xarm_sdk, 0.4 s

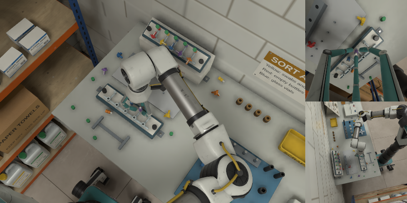R 476 -18 57, 0 0 -100, -99 -14 0, 24, tips 0 -18 200, 16 9 200, -16 9 199. Base. Camera 191 -249 1006, 32 20 -92, 54 -84 0
arm.set_servo_cartesian([475.6, -18.3, 57.0, 179.9, 0.2, -81.7])
arm.set_gripper_position(118)
arm.move_thumb(0.0, -18.3, 199.6)
arm.move_index(16.1, 9.4, 199.7)
arm.move_middle(-16.1, 9.4, 199.1)
base.move(0.0, 0.0, 0.0)

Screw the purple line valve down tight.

arm.set_servo_cartesian([475.5, -18.8, 57.3, 179.9, 0.3, -22.6])
arm.set_gripper_position(117)
arm.move_thumb(0.0, -18.2, 199.6)
arm.move_index(16.0, 9.3, 199.8)
arm.move_middle(-16.1, 9.5, 199.1)
